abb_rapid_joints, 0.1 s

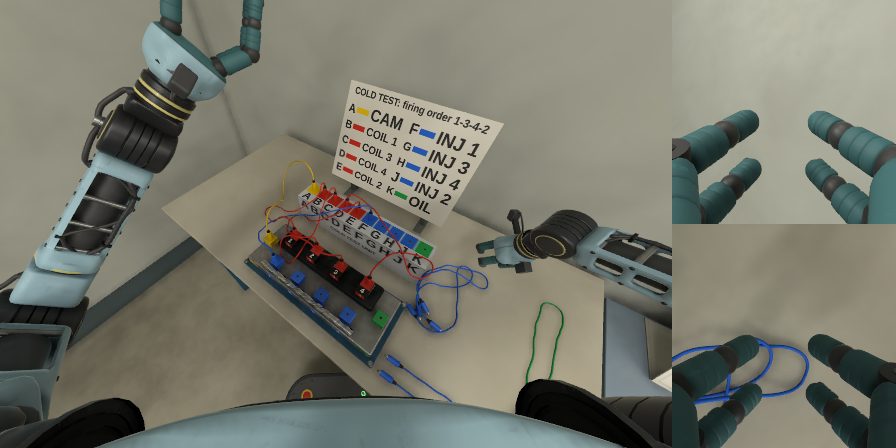R joints 90 95 -113 119 62 -57 130, 411 -435 927, 31 -10 -94, -12 -99 7, 30, tips 19 -23 131, 19 23 131, -19 23 131, -19 -23 131. L joints 41 46 -25 120 -6 7 92, 506 102 1422, 44 -67 60, 16 -60 -78, 30, tips 19 23 131, 19 -24 131, -19 -24 131, -19 23 131. Torso joints 766. Base. Head -2 52. Camera 128 -4 1459, 61 -2 -79, -4 -100 0
T_ROB_R: MoveAbsJ [90.0,95.0,-112.7,119.1,62.5,-57.4,129.7], vmax, fine, tool0;
T_ROB_R: g_MoveTo 30.0;
T_ROB_R: Set_thumb [18.6,-23.2,130.7];
T_ROB_R: Set_index [18.6,23.0,130.8];
T_ROB_R: Set_middle [-18.6,22.9,131.2];
T_ROB_R: Set_ring [-18.6,-23.3,131.1];
T_ROB_L: MoveAbsJ [41.2,45.7,-25.0,120.0,-5.5,6.5,92.1], vmax, fine, tool0;
T_ROB_L: g_MoveTo 30.1;
T_ROB_L: Set_thumb [18.5,22.7,130.9];
T_ROB_L: Set_index [18.6,-23.6,131.3];
T_ROB_L: Set_middle [-18.6,-23.5,131.5];
T_ROB_L: Set_ring [-18.6,23.0,131.1];
Set_torso [766.2];
Set_base [0.0,0.0,0.0];
Set_head [-2.0,52.1];

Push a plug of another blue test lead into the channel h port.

T_ROB_R: MoveAbsJ [86.9,96.4,-115.6,114.1,61.7,-49.1,134.9], vmax, fine, tool0;
T_ROB_R: g_MoveTo 29.7;
T_ROB_R: Set_thumb [18.6,-23.3,130.6];
T_ROB_R: Set_index [18.6,23.1,130.4];
T_ROB_R: Set_middle [-18.6,23.7,131.4];
T_ROB_R: Set_ring [-18.6,-23.6,131.1];
T_ROB_L: MoveAbsJ [41.2,45.6,-25.0,119.9,-5.5,6.5,92.1], vmax, fine, tool0;
T_ROB_L: g_MoveTo 30.6;
T_ROB_L: Set_thumb [18.5,23.2,130.9];
T_ROB_L: Set_index [18.6,-24.0,131.2];
T_ROB_L: Set_middle [-18.6,-23.1,131.0];
T_ROB_L: Set_ring [-18.6,23.1,131.4];
Set_base [0.2,0.0,0.0];
